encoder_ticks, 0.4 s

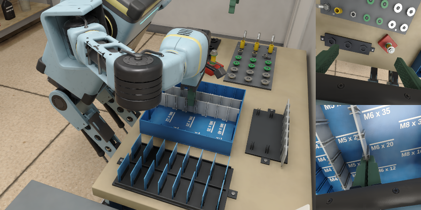R joints 128 44 -100 132 -89 83 -92, 376 -159 62, 1 0 -100, -1 -100 0, 2. L joints 149 56 -92 116 -65 103 -117, 420 260 245, -1 0 -100, 0 -100 0, 110. Torso joints 363. Base. Camera 542 -930 631, -27 75 -60, 94 34 0
3510,2549,910,3549,1037,2993,1001,2,3739,2683,1006,3364,1303,3218,711,110,363,0,0,2048

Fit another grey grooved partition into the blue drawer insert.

3513,2546,885,3549,1020,2973,1004,0,3743,2682,1009,3362,1306,3222,711,110,361,0,0,2048
